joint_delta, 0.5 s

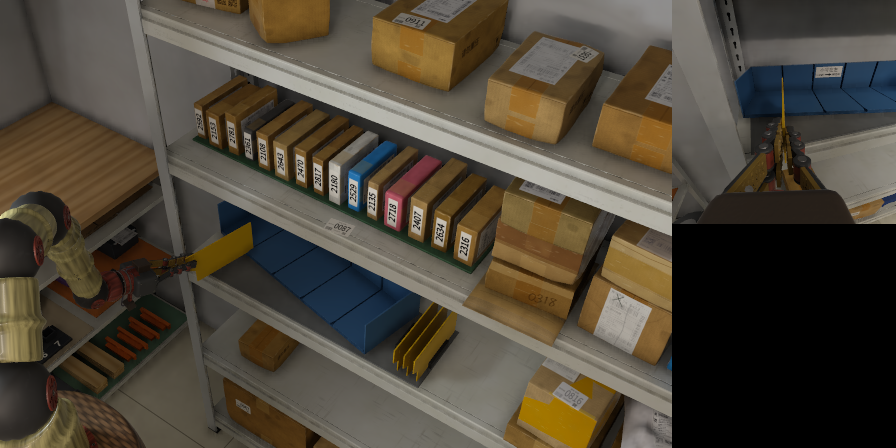R joints -44 49 57 54 63 -63 -18, 685 330 91, 93 -20 -30, -21 -98 0, 2. Torso joints 396. Base. Camera -233 -797 1483, 61 43 -67, 58 -81 0

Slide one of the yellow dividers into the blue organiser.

R505505495495497502496498 B500500500
